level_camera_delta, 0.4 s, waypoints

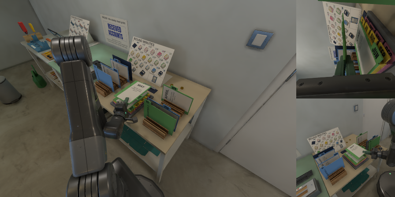R -128 566 550, 17 6 98, 10 99 -8, 3. Base. Head -44 45. Camera 1462, 0 71 70, 100 0 0

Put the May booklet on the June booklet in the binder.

R500508500500500500497 B500500500
